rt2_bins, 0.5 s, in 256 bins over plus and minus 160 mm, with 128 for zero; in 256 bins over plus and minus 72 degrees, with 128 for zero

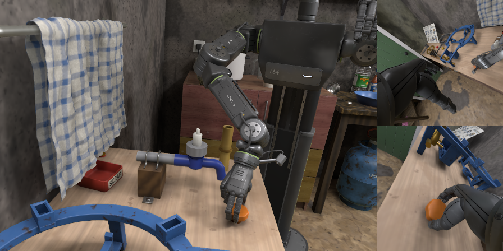R 618 6 875, 0 0 -100, 100 -3 0, 48, tips 13 7 105, 21 67 105, 5 67 105, -8 36 47, -19 35 43. L 410 169 1307, 0 0 -100, -100 0 0, 81, tips 13 10 103, 18 -89 104, 3 -89 105, -11 -90 102, -24 -88 86. Base. Camera 1178 146 1315, -82 -43 -36, -49 87 6

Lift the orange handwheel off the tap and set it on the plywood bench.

0 128 128 128 128 128 128 90 126 102 132 129 142 130 128 142 131 128 128 128 128 128 128 128 128 128 128 128 128 0 128 128 128 128 128 128 128 128 128 128 128 128 128 128 128 128 128 128
